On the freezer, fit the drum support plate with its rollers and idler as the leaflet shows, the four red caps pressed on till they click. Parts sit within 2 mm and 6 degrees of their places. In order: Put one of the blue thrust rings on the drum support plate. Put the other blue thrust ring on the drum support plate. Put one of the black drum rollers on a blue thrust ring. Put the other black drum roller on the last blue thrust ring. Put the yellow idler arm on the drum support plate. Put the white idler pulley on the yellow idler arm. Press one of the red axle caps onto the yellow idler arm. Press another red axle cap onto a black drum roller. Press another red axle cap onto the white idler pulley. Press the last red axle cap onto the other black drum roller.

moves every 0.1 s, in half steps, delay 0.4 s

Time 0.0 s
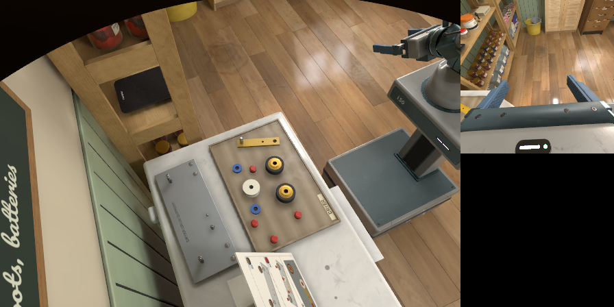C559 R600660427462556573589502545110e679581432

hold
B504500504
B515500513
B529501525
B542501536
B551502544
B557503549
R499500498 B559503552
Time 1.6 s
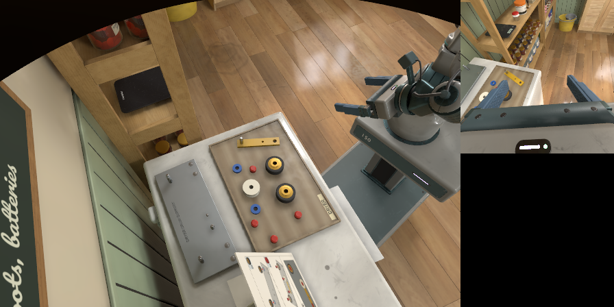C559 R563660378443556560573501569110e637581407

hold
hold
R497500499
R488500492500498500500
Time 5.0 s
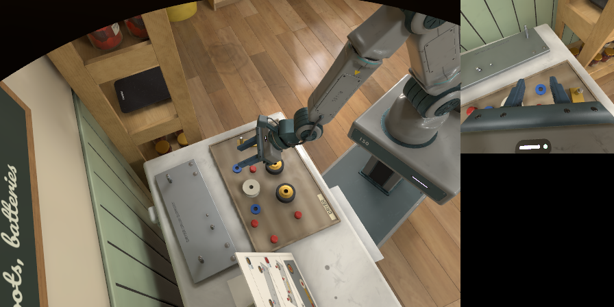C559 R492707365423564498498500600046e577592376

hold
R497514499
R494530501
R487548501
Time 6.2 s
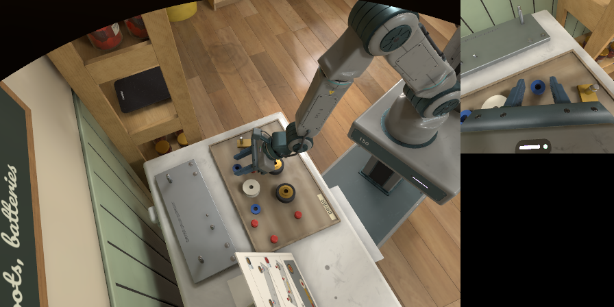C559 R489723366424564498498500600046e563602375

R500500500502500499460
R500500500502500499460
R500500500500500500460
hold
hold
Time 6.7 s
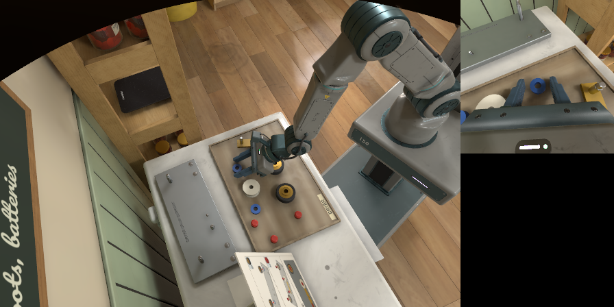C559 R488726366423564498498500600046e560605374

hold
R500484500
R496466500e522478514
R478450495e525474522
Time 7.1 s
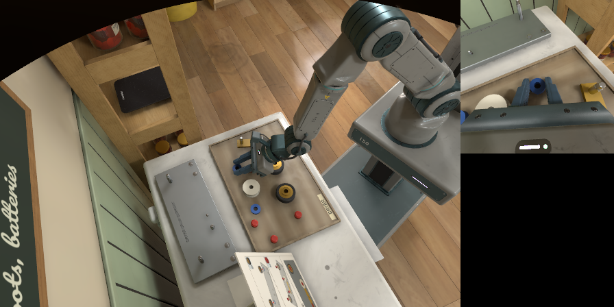C559 R488726366424564499498500600029e560605374

R454444490
R427448480
R410456475e493508494
R403466474e479520488
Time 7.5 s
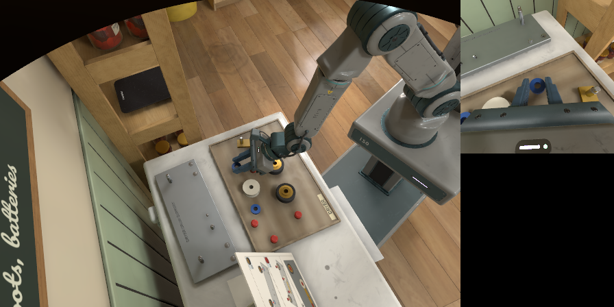C559 R487721365424564499498500600029e562602375

R404472478
R417478476
R434482480
R452488487
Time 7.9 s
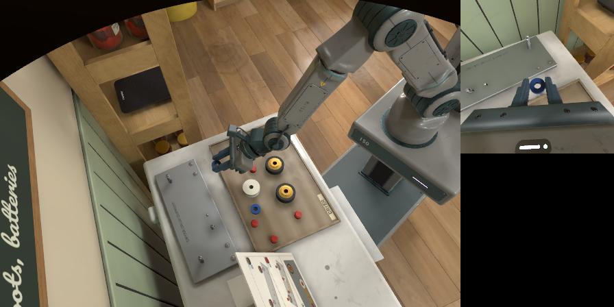C559 R467710361424565499498500600029e563602375

R468492493
R483496497
hold
R500498500
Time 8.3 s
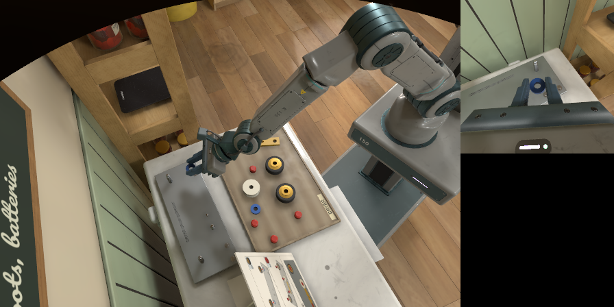C559 R452706356424565498498500600026e559607368

hold
hold
R487500499
R473502499
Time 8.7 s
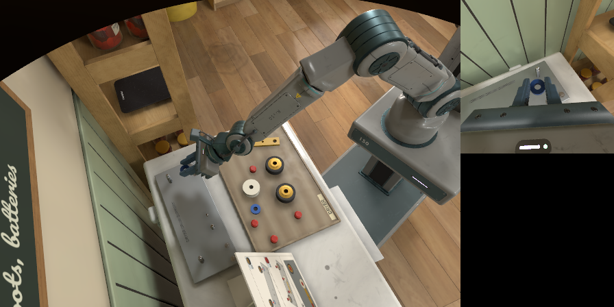C559 R450706356424565498498500600026e558608367

R456504500
R445504499
R446512498
R457520497
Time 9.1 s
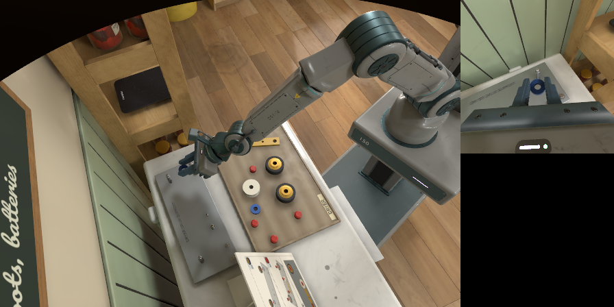C559 R448706356424564498498500600026e558609367

R474522501501500502500
R490520502
R498518501
R500514500
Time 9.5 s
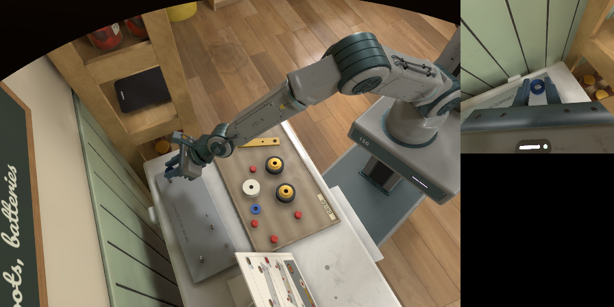C559 R436709356424565499498500600026e551618362

R500512500
R501510502
R500510500
R499510498
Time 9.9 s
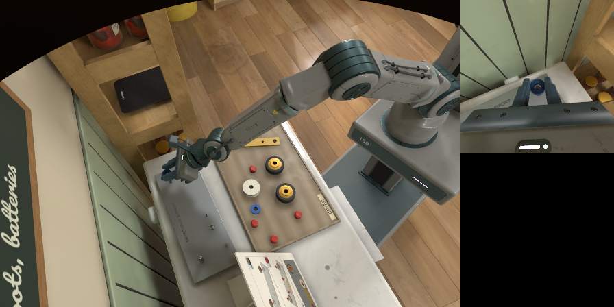C559 R435713356423564499498500600026e549621363

R500514500
R500516500
R500522500
R500526500
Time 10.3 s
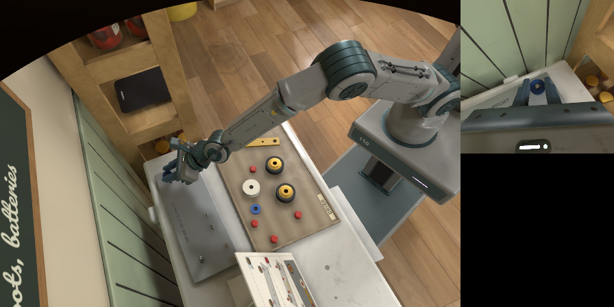C559 R435715356423564499498500600026e548622364

R500528500
R500526500
R500520500
R501512502
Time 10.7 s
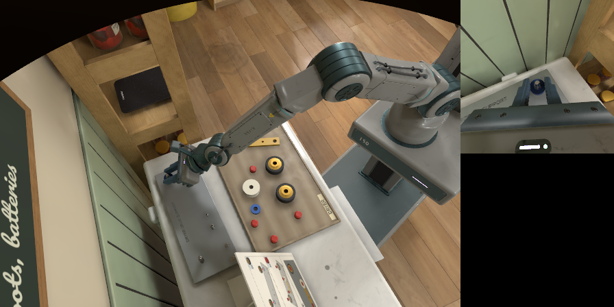C559 R435720356423564499498500600026e546624366

R501506502
hold
hold
R500502500499500498518
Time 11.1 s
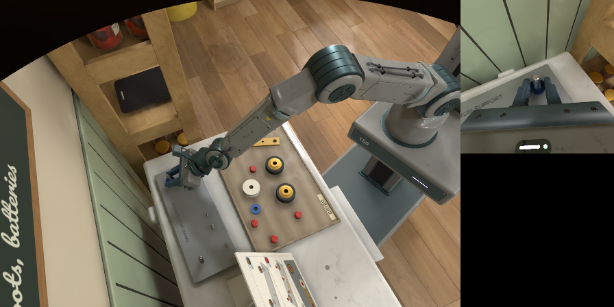C559 R435724356423564499498500600026e544627367

R500500500
hold
R502496499
R506486499
R513474501
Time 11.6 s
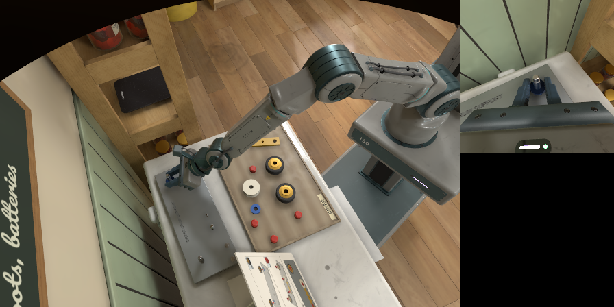C559 R435724356423564498498500600029e544627367

R526454495500496500500
R542444490502490499500
R553448482501478497500
R562464472500468496500e524448586
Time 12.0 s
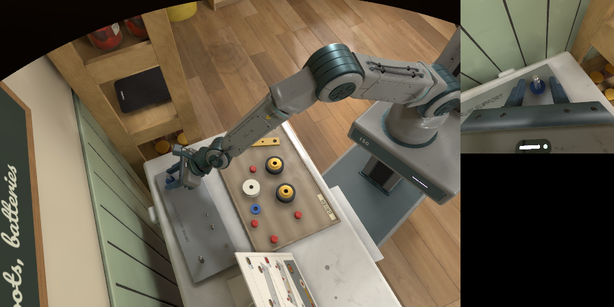C559 R435723356424565498498500600044e544626367

R561474470500464496500e515464596
R558482467502462495500e510478594
R553488467503462497500e505490588
R550494469501462497500e503498580
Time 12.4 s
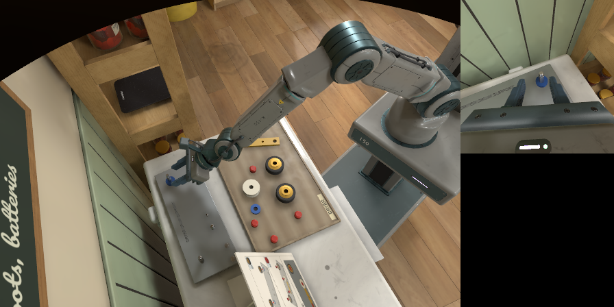C559 R444712353424565492489500599044e551614373

R550496469500462496500e502504572
R550496469502462495500e502506563
R548498470502462495500
R550498469502462495500
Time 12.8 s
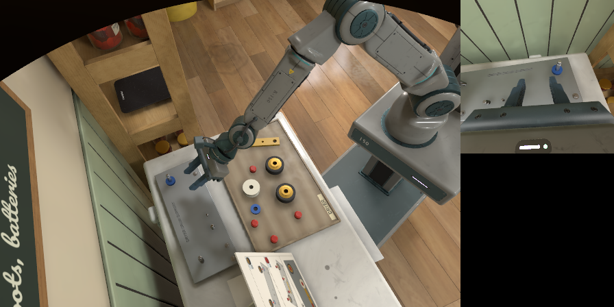C559 R458708345432567471459499591044e554608396

R551498468503462497500
R553496467501462497500e506500517
R558498467503462497500e508494503
R559496465503462497500e510488489
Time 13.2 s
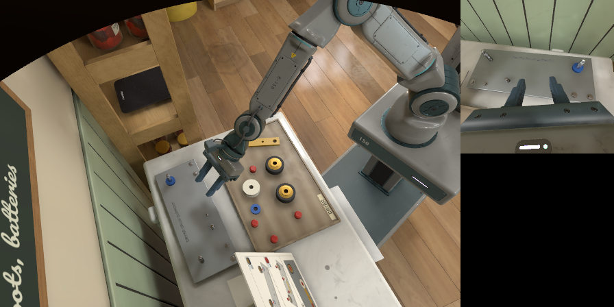C559 R467707339443570456438499579044e555609405

R560496462504466498500e510484484
R554494464502472499500e511484482
R545496473501480497500e511486480
R532498483501488497500e509490487
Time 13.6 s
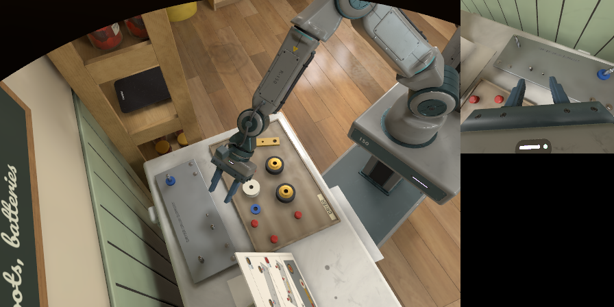C559 R479706332459572443418500558044e556608408

R516498491e504494494
Re501498497
R500500500500500500500
hold
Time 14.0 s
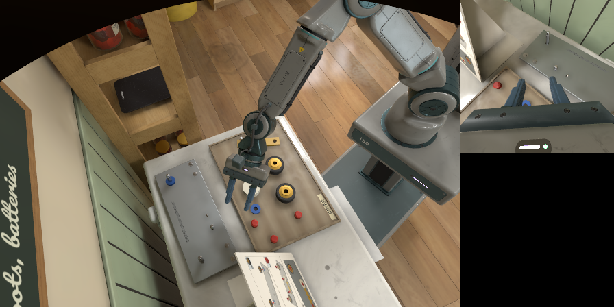C559 R492705325474573437408500539044e559604404

B499500500
B490500500
B476500499
B465500498
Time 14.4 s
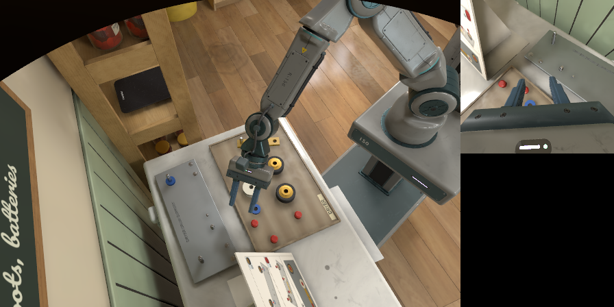C559 R493705324475573437407500537044e559604403

B465500496
B475500497
hold
R497504497
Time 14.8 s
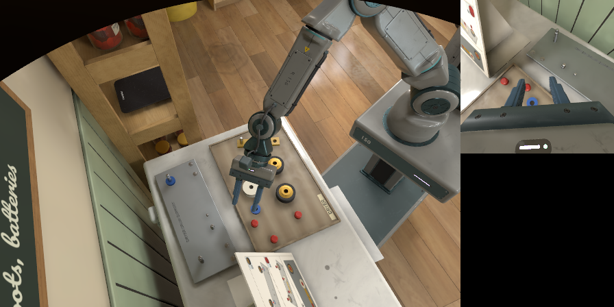C559 R497705326475573437407500537044e563604406

hold
hold
hold
hold
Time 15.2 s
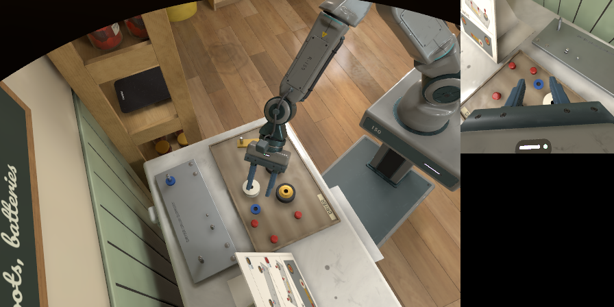C559 R504704335474573437407500538044e571604414

hold
hold
hold
hold
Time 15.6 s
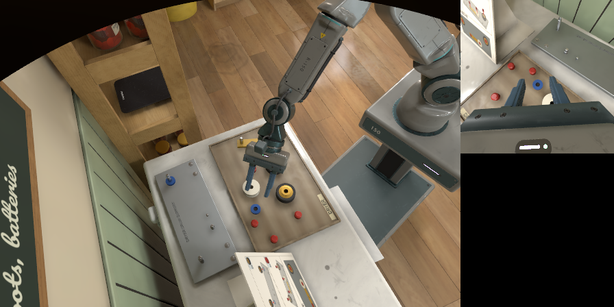C559 R504705334474573437407500538044e570604414

R498516496
R499534492
R496554486
R495568485
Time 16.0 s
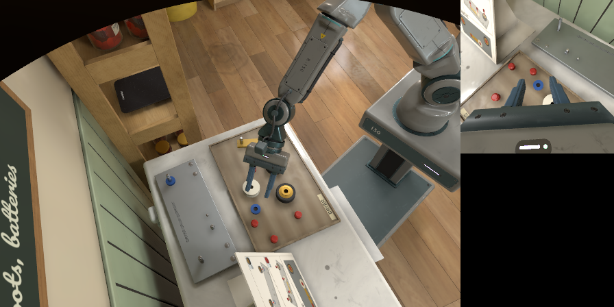C559 R504705334475573437407500537044e570604414

R493568485
R494558487
R498542490
R499530494
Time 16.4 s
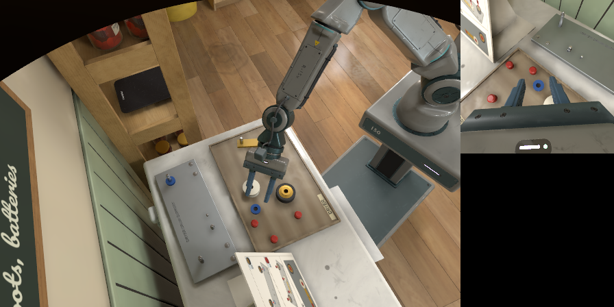C559 R504713332475573437407500537044e563613415

hold
R500504500
R499502498500500500460
R499502498500500500460
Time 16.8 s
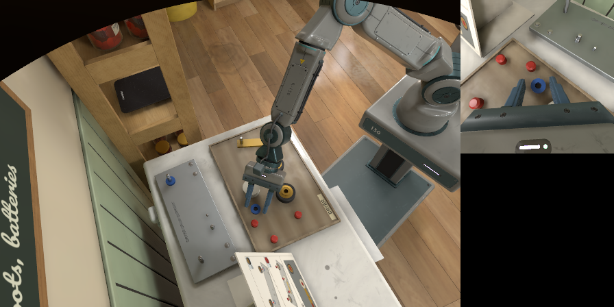C559 R503725329475573437407500537044e556621416

R496502502500500500471
R498502501
hold
hold
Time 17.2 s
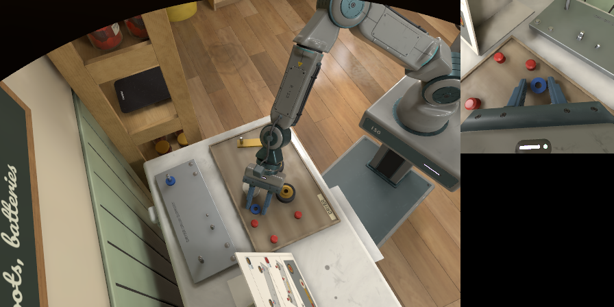C559 R503726329475573436407500537029e556622416

R500488500
R497472497501502502500
R489456485500506500500
R479450472500514500500
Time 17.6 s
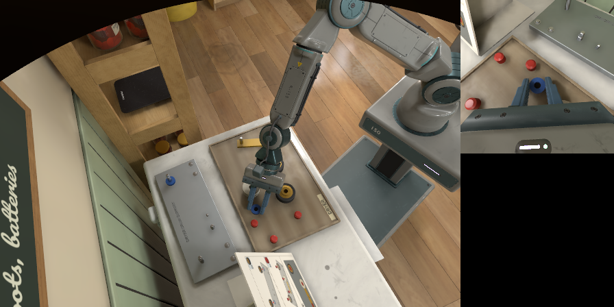C559 R503726329475573436407501537029e556622416

R467456460500524500500
R460468455500530500500
R458478455500534500500
R461484458501536502500
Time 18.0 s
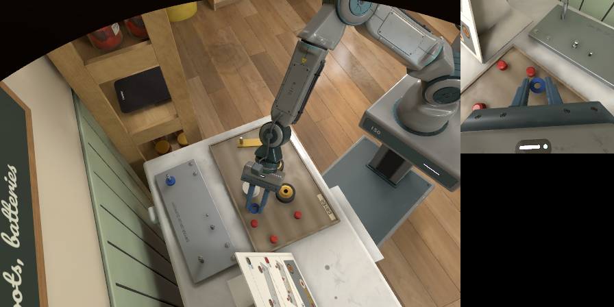C559 R501719327473573437408500540029e559617413

R464486459501536502500
R466490458500534500500
R467492460500532500500
R467490462501530502500
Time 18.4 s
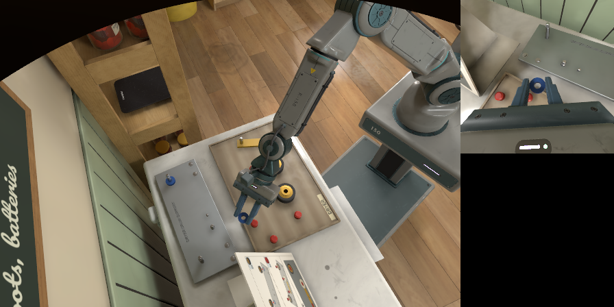C559 R492713318460573445420501560029e562612398

R467490460501528502500e555516365
R466490458501528502500
R470490463501522502500
R478490471501514502500
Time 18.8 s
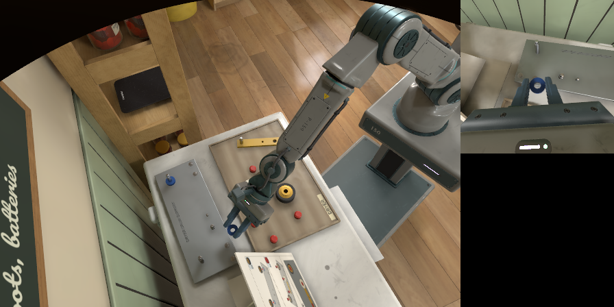C559 R483711309446574459440501580029e571611370

R486496484
hold
hold
hold
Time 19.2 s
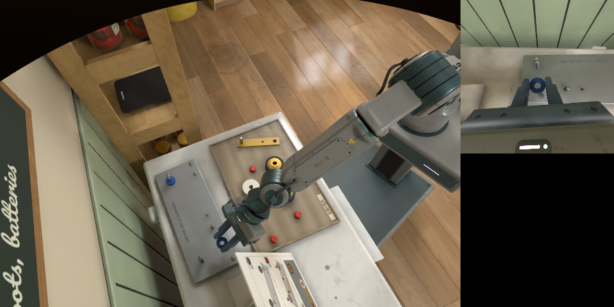C559 R477709301440573468453500588029e582618345

R498500501
R489500496
R478502490
R464502483
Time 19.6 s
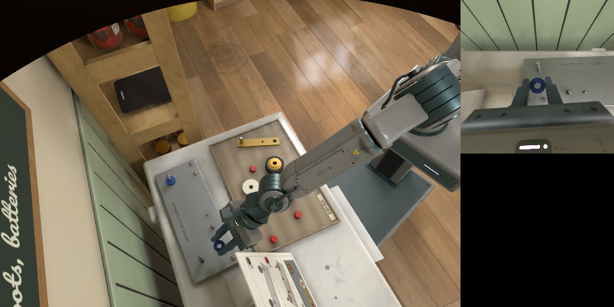C559 R476709300439573469454500589029e582619343

R458504480
R458504480
R464506483
R475510489
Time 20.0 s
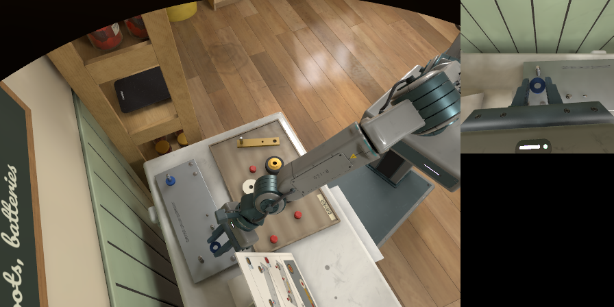C559 R471709298440573469454500589029e581624340

R487512495498500501500
R495512498
R500512500
R500512500
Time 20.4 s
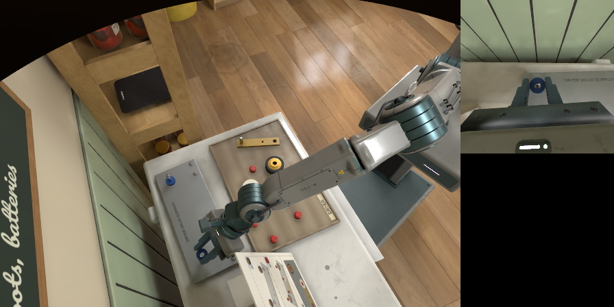C559 R464710295440574469454500589029e577632338

R501510502
R501512502
R500510500
R500512500
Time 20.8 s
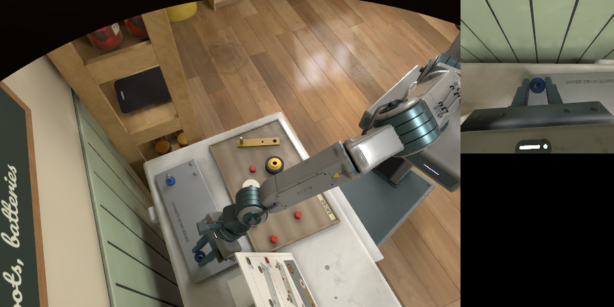C559 R463713294439573469454500589029e575635337

R500516500
R502528499
R502542499
R502552499
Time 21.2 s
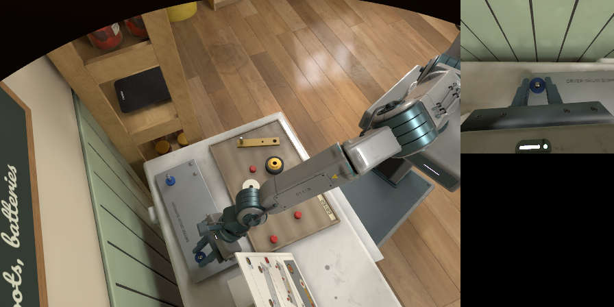C559 R463715295439573469454500589029e575636338

R503560501
R503532501
R503508503
R503508501
